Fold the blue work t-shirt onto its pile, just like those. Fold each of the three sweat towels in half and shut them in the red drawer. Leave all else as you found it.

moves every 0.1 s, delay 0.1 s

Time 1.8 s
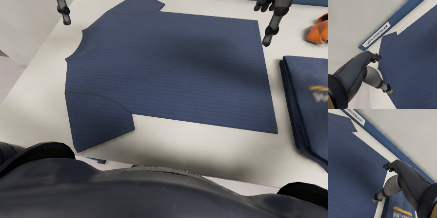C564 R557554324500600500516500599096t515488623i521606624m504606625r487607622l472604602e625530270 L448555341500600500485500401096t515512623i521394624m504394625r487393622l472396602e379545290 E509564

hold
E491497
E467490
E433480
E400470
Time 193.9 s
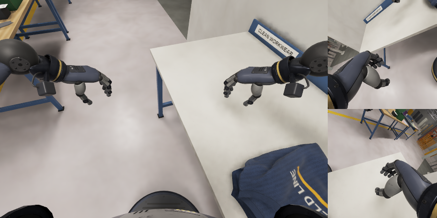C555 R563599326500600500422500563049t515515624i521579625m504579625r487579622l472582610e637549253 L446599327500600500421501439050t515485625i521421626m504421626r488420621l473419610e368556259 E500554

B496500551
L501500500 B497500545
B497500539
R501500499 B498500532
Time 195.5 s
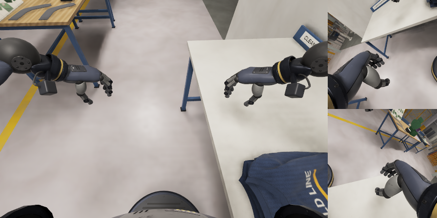C555 R564599325500600500422500563049t515515624i521579625m504579625r487579622l472582610e637549253 L446599327499600500421500439050t515485625i521421626m504421626r488420621l473419610e368556260 E500554

B441500501
B446500500
B454500500
B464500500
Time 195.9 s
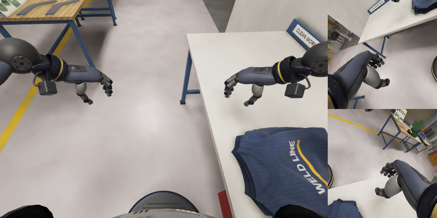C554 R564599326500600501422499563049t515515624i521579625m504579625r487579622l472582610e637549254 L446599327500600501421500439050t515485625i521421626m504421626r488420621l473419610e368556261 E500554

B477500500
B490500500
B498500496
B500500489
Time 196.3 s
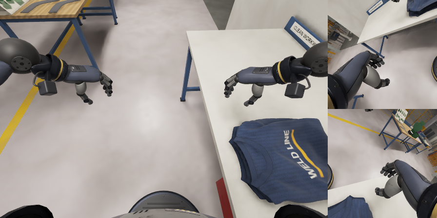C554 R564599326500600501422499563049t515515624i521579625m504579625r487579622l472582610e637549254 L446599327499600501421500439050t515485625i521421626m504421626r488420621l473419610e368556261 E500554

B500500481
B499500474
B498500468
R501500499 L501500500 B498500462
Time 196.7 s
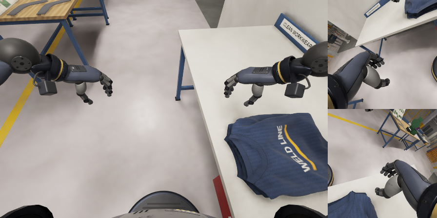C554 R564599325500600500422500563049t515515624i521579625m504579625r487579622l472582610e637549255 L446599327500600500421500439050t515485625i521421626m504421626r488420621l473419610e367556259 E500554

B498500456
B497500450
B497500445
L501499499 B497500440
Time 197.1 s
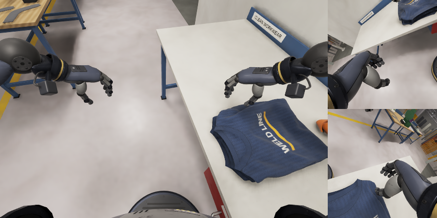C555 R564599325500600500422500563049t515515624i521579625m504579625r487579622l472582610e637549252 L447599327500600500421500439050t515485625i521421626m504421626r488420621l473419610e368556260 E500554

B496500435
R501500500 B496500431
B496500427
B496500424
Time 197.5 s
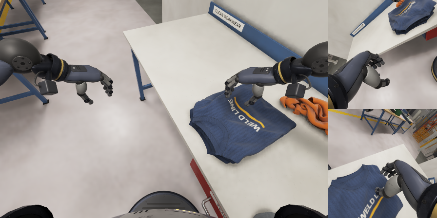C555 R564599325500600500422500563049t515515624i521579625m504579625r487579622l472582610e637549252 L447599327500600500421500439050t515485625i521421626m504421626r488420621l473419610e368556261 E500554

B495500421
L501500500 B495500419
B495500417
B496500416
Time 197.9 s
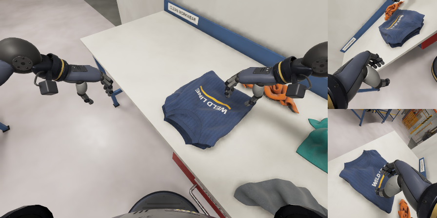C554 R564599325500600500422499563049t515515624i521579625m504579625r487579622l472582610e637549252 L447599327500600500421500439050t515485625i521421626m504421626r488420621l473419610e368556261 E500554

B496500416
B495500417
B495500418
B495500419
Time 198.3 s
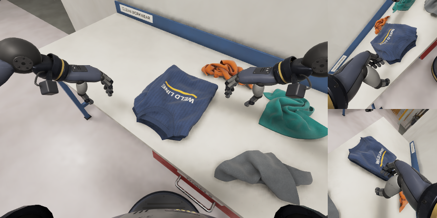C555 R564599325500600500422499563049t515515624i521579625m504579625r487579622l472582610e636549256 L447599327499600500421500439050t515485625i521421626m504421626r488420621l473419610e367556257 E500554

B495500420
B496500423
B496500427
B496500431
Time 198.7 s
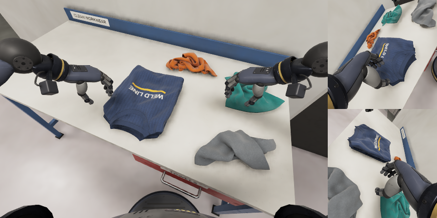C554 R564599325500600500422499563049t515515624i521579625m504579625r487579622l472582610e636549256 L447599327499600500421500439050t515485625i521421626m504421626r488420621l473419610e367556257 E500554

B496500436
L499499499 B496500441
B497500446
B497500451
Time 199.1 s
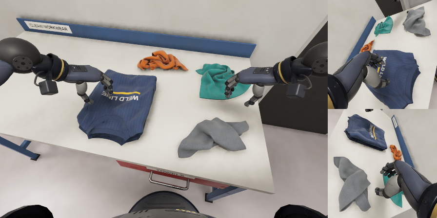C554 R564599325500600500422499563049t515515624i521579625m504579625r487579622l472582610e636549255 L447599327499600500421500439050t515485625i521421626m504421626r488420621l473419610e367556258 E500554

B497500457
R499500500 B498500464
L499500499 B499500471
B499500478
